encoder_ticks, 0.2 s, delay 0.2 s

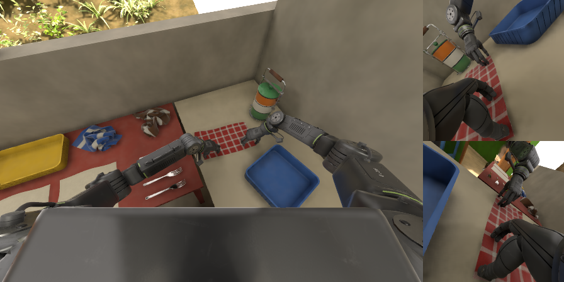R joints 48 38 -74 60 109 -59 -94, 495 -211 815, 0 1 -100, -8 100 1, 55, tips 13 5 104, 20 73 105, 5 73 105, -9 34 56, -18 33 51. L joints 25 24 -60 91 40 -48 -10, 431 0 816, 0 0 -100, -49 87 0, 56, tips 12 -5 104, 20 -74 105, 5 -73 105, -8 -34 56, -17 -32 50. Torso joints 839. Base. Head 0 60. Camera 121 -1 1492, 50 0 -87, 0 -100 0
2590,2486,1203,2728,3293,1378,982,55,13,5,104,20,73,105,5,73,105,-9,34,56,-18,33,51,2338,2323,1362,3086,2502,1502,1938,56,12,-5,104,20,-74,105,5,-73,105,-8,-34,56,-17,-32,50,839,0,0,2048,2048,2730

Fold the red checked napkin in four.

2588,2482,1203,2723,3293,1379,978,56,13,5,104,20,73,105,5,74,105,-9,34,56,-18,33,51,2336,2321,1361,3079,2501,1508,1936,56,12,-5,104,20,-73,105,5,-73,105,-8,-34,56,-17,-32,50,839,0,0,2048,2049,2730
